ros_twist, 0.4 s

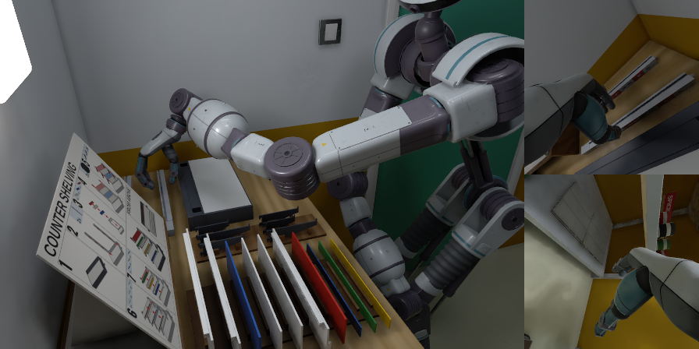R 234 -2 364, -10 -67 -73, 98 -18 3, 119, tips 21 -14 152, 30 130 154, 6 130 154. L 881 -100 927, -5 22 -97, -98 -18 1, 42, tips 21 -27 153, 30 -89 155, 6 -89 154. Base. Camera 678 1016 1534, -9 -87 -48, -99 12 -3

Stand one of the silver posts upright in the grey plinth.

right_twist: {linear: {x: 0.000, y: 0.000, z: 0.000}, angular: {x: 0.00, y: 0.00, z: 0.00}}
right_gripper: {position: 0.119}
right_thumb: {thumb_x: 0.000, thumb_y: 0.000, thumb_z: 0.000}
right_index: {index_x: 0.000, index_y: 0.000, index_z: 0.000}
right_middle: {middle_x: 0.000, middle_y: 0.000, middle_z: 0.000}
left_twist: {linear: {x: 0.001, y: -0.001, z: -0.002}, angular: {x: -0.01, y: -0.01, z: -0.01}}
left_gripper: {position: 0.042}
left_thumb: {thumb_x: 0.000, thumb_y: 0.000, thumb_z: 0.000}
left_index: {index_x: 0.000, index_y: 0.000, index_z: 0.000}
left_middle: {middle_x: 0.000, middle_y: 0.000, middle_z: 0.000}
cmd_vel: {linear: {x: 0.000, y: 0.000}, angular: {z: 0.000}}
